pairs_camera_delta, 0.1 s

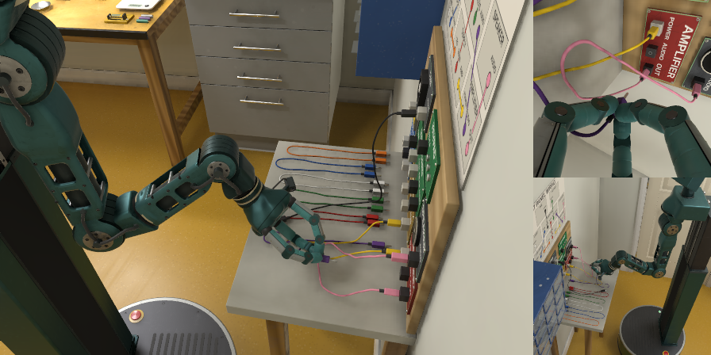R 92 132 812, 77 62 -12, 8 -28 -96, 1, tips 0 -13 151, 1 0 146, -11 6 151. Camera 746, -6 -72 -69

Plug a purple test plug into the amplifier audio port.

position x=+52 y=+10 z=-9 rotation rx=-6.1 ry=-2.2 rz=+0.7 grip=-1 thumb thumb_x=+0 thumb_y=+11 thumb_z=-6 index index_x=-3 index_y=-2 index_z=-2 middle middle_x=+14 middle_y=-8 middle_z=-9
